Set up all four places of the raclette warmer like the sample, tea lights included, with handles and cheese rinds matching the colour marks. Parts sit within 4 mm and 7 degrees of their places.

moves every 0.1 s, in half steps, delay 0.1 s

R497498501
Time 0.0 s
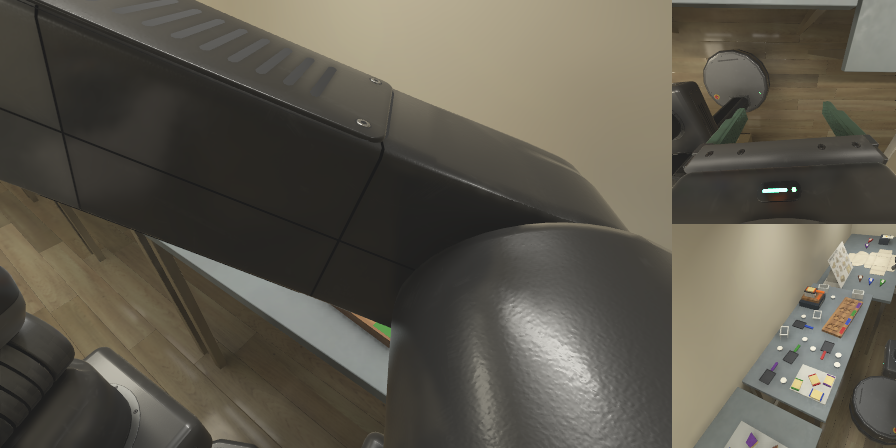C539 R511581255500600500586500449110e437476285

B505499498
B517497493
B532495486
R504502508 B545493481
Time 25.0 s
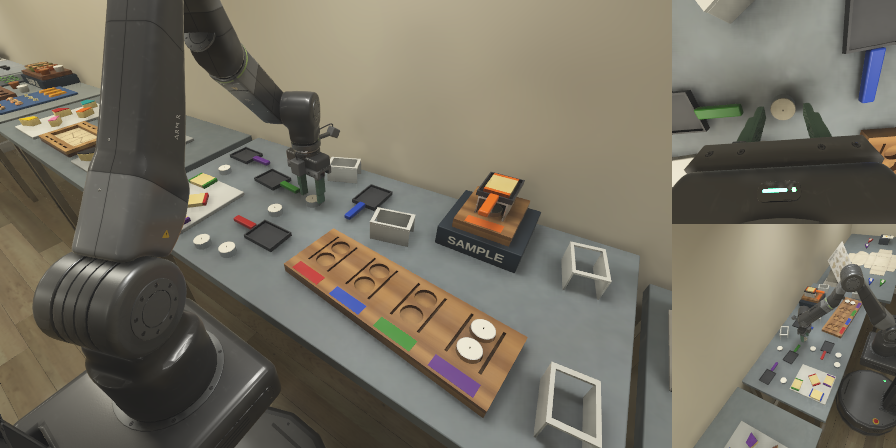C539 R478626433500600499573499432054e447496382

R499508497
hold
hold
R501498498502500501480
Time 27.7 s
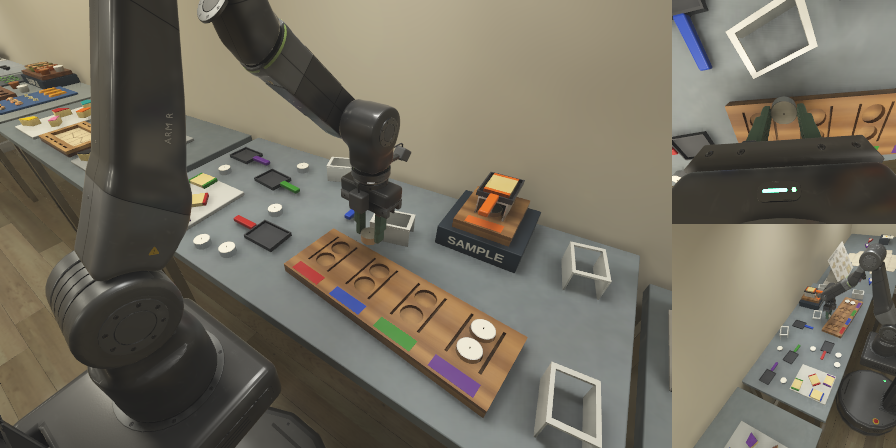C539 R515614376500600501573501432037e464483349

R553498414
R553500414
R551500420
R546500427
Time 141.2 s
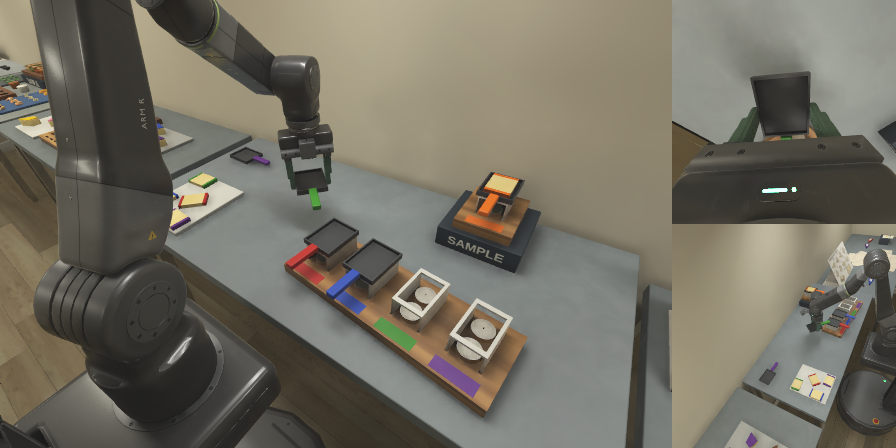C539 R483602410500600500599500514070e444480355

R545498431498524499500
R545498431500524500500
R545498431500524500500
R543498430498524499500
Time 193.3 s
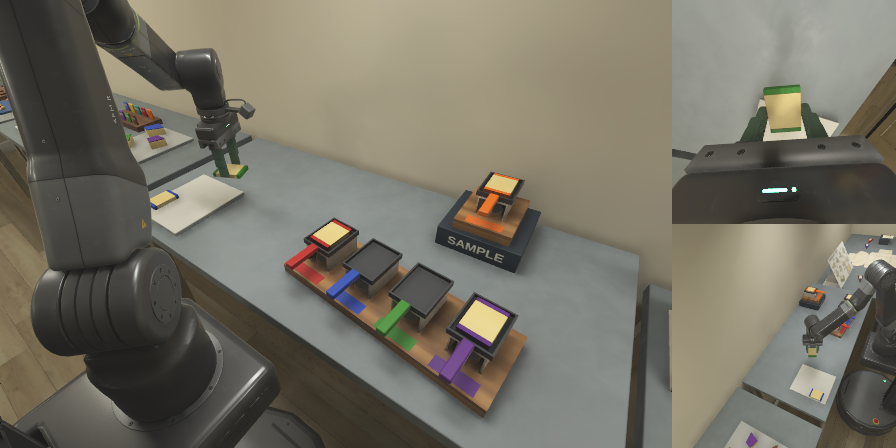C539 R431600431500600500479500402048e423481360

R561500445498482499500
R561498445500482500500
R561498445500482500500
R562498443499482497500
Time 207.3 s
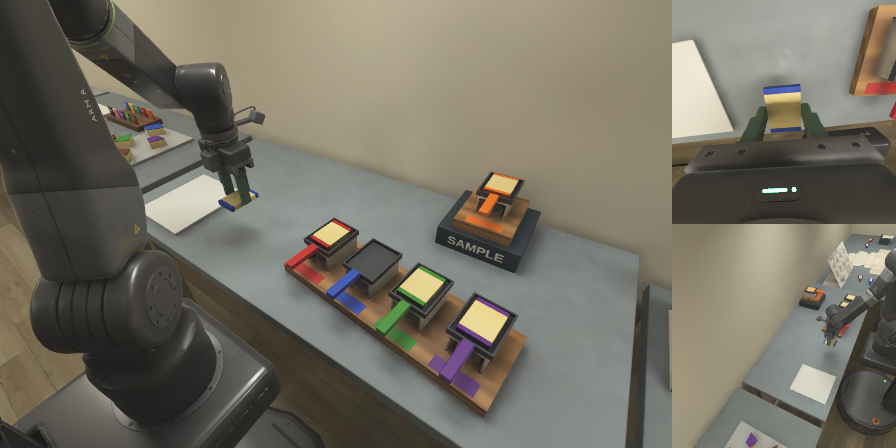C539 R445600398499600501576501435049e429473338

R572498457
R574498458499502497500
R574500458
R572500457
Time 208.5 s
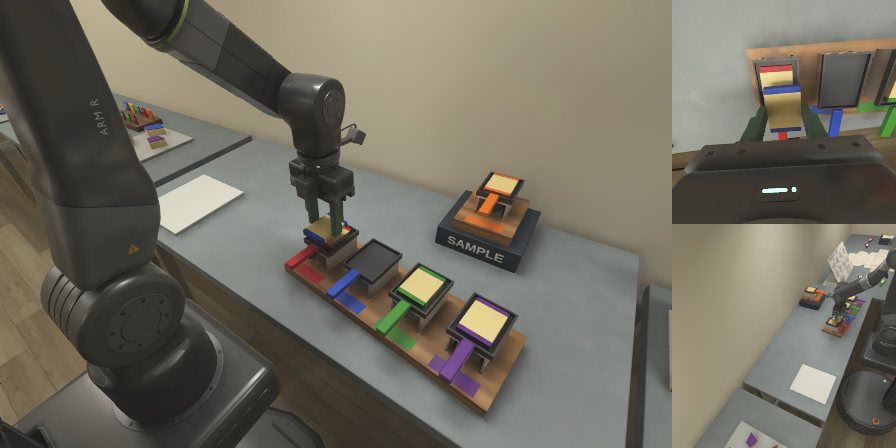C539 R494600370499600501574501433049e443473333

R569500460
R563500464
R552504471498502499500
R539510478
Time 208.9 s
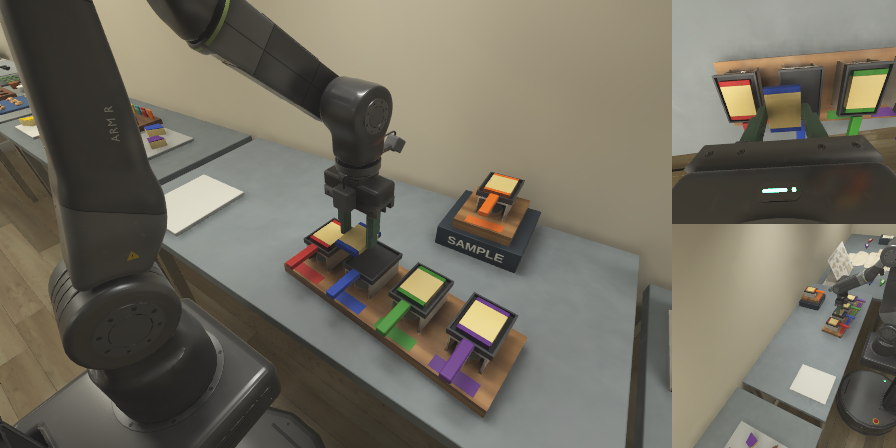C539 R508601362499600501573501432049e451475334

R524518485
R513522492
R505518498
R501510498
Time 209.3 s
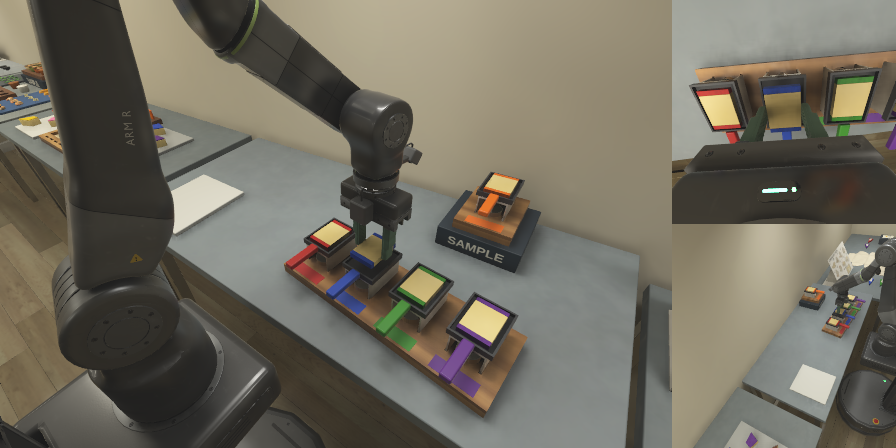C539 R512605360499600500573501432049e455476336

R496502499501500498500
R498500499
hold
hold
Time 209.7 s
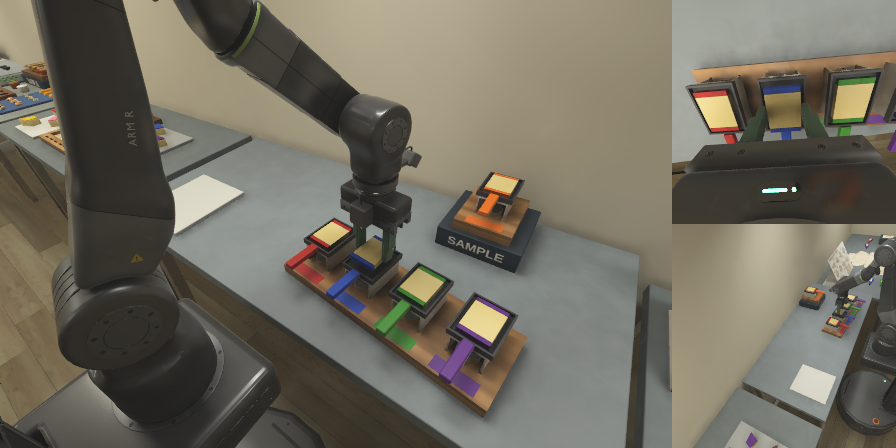C539 R512606360500600501573501432049e456477337

R498498499
hold
R496498501
hold
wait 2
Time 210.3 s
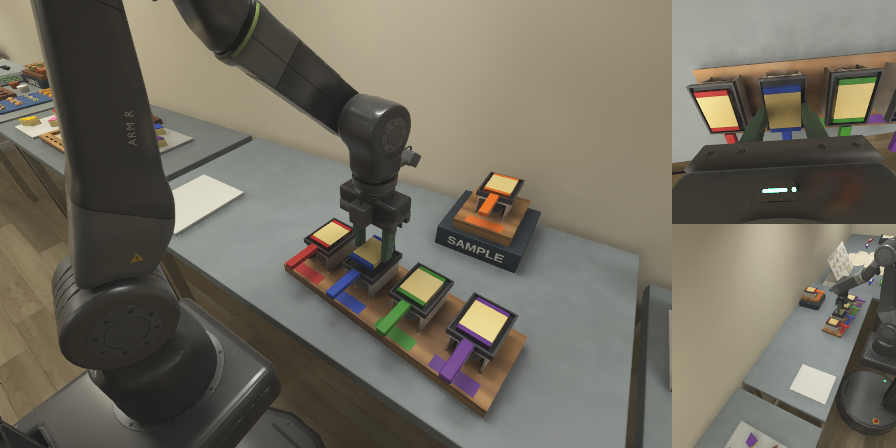C539 R511606360500600501573501432049e456477337

R498504499
R496508499
R496512499
R498514499
R498510499
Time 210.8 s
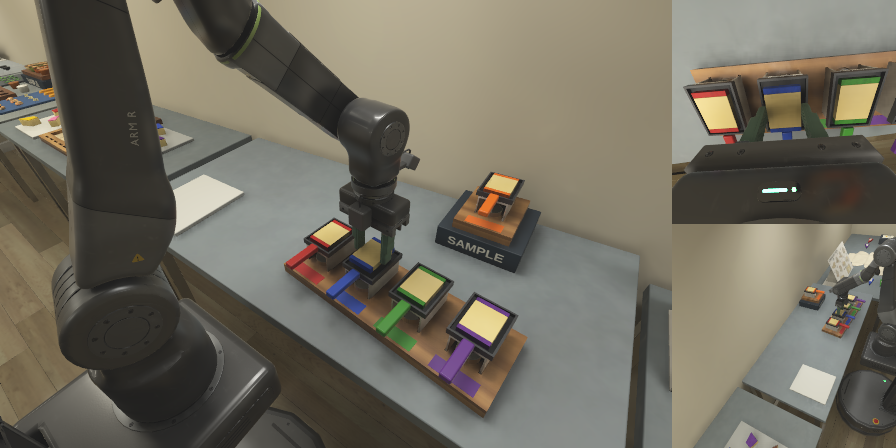C539 R511607360500600501573501432049e457477337

R498506499500500500513
hold
hold
hold
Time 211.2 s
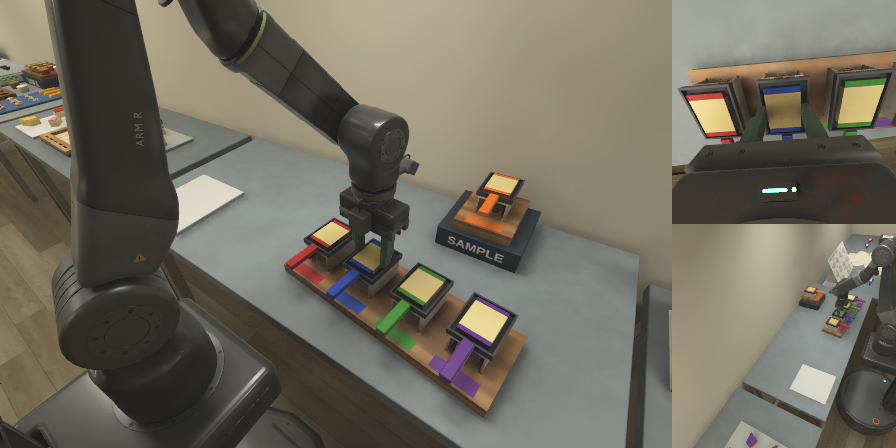C539 R511609360500600501573501432049e458478339

hold
hold
R500490500
R500478500500500500528
R498450499
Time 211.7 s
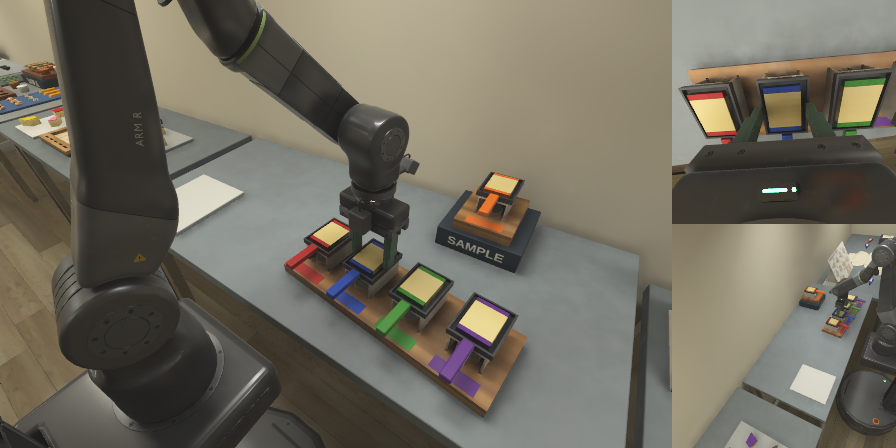C539 R511608360500600501573501432071e457477337

R498424499
R498406499
R498400499
R498412499
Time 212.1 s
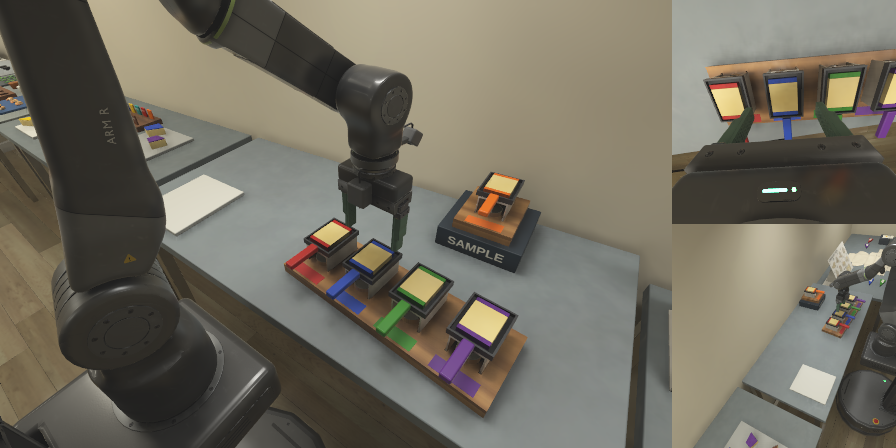C539 R511590360500600501573501432090e445473328

R498430499
R500456500
R500478500
hold
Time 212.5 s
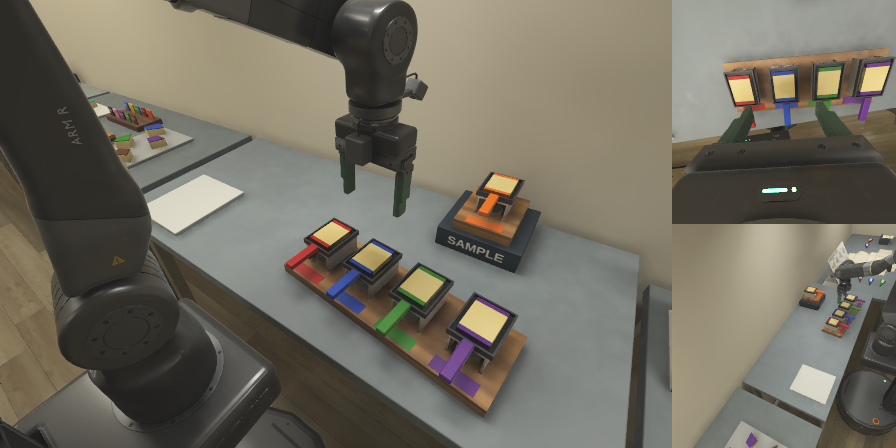C539 R511577360500600501573501432090e440472324

hold
hold
hold
hold
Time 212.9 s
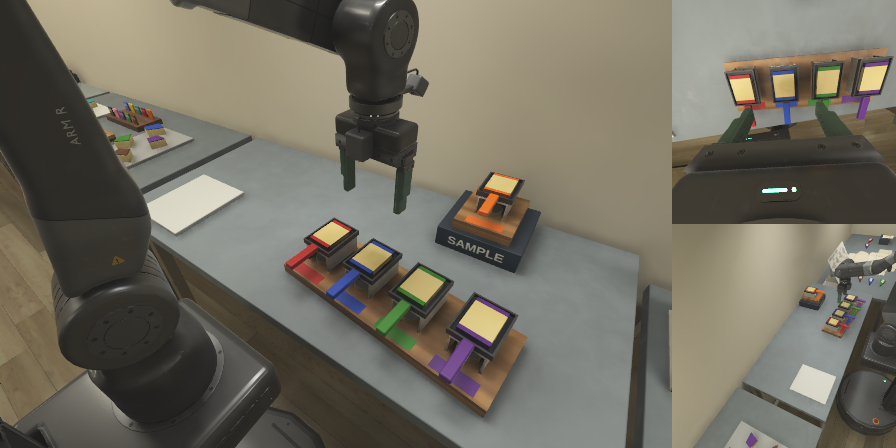C539 R511577360500600501573501432090e440472324

R500500500
hold
hold
hold
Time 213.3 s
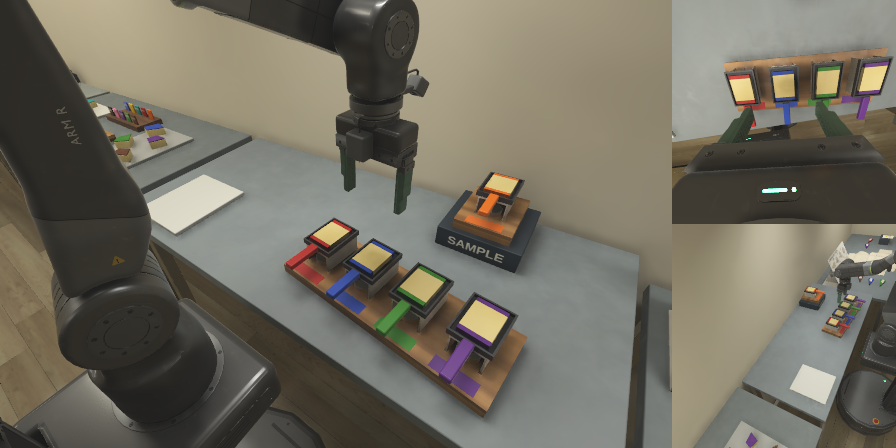C539 R511577360500600501573501432090e440472324

done
